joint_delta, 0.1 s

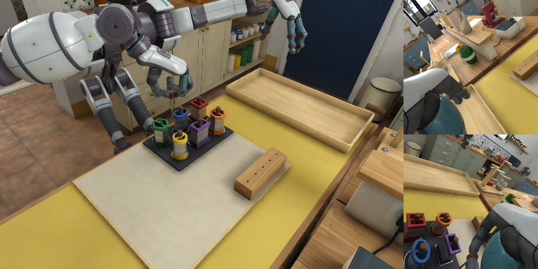R joints 140 58 -76 119 99 -70 13, 647 -129 217, 4 3 -100, 63 78 4, 2, tips 24 41 132, 27 71 135, 9 56 79. L joints 149 67 -77 114 86 -91 44, 674 323 295, 0 0 -100, -100 4 0, 119, tips 21 14 152, 30 -130 154, 6 -130 154. Torso joints 267. Camera 1202 -523 651, -56 52 -64, 66 75 4

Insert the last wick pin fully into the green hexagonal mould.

R503538507542518495506498t501510496i502490495m500500500 L498500499500499501500500 T501
